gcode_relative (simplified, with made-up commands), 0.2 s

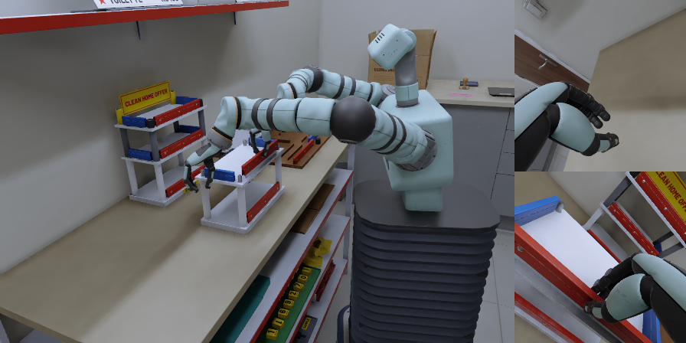R 486 130 1082, 0 3 -100, 95 -31 -2, 6, tips 12 29 104, 18 47 106, 4 49 105. L 592 384 1091, 0 1 -100, -87 -50 -1, 18, tips 12 -24 105, 18 -55 106, 3 -55 105. Base. Camera 274 1212 1507, 19 -90 -40, -98 -18 -5

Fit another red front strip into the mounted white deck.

T1 G91 G1 X0.1 Y0.3 Z-4.3 A0.0 B0.0 C0.0 S0.0
T2 G91 G1 X0.0 Y0.0 Z0.0 A0.0 B0.0 C0.0 S18.5
